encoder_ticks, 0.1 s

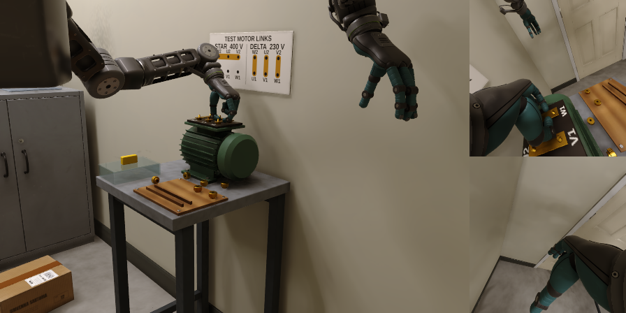R joints 106 -6 -127 50 -76 100 -39, 629 -67 277, 3 3 -100, -7 -100 -3, 96, tips 15 -12 123, 21 106 124, 4 106 125, -13 107 122. L joints 36 45 -8 63 83 -99 -74, 541 451 164, -10 -10 -99, -35 94 -6, 6, tips 17 -31 107, 18 -59 109, 7 -45 63, -10 -43 55. Torso joints 359. Base. Camera 31 -580 370, 46 85 -26, 88 -47 2
3253,1981,605,2613,1186,3184,1599,96,15,-12,123,21,106,124,4,106,125,-13,107,122,2454,2554,1951,2763,2988,926,1211,6,17,-31,107,18,-59,109,7,-45,63,-10,-43,55,359,0,0,2048

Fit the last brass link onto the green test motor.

3253,1981,605,2613,1186,3184,1599,96,15,-12,123,21,106,124,4,106,125,-13,107,122,2454,2554,1952,2763,2988,926,1211,14,16,-24,108,17,-67,109,7,-45,64,-10,-43,57,359,0,0,2048
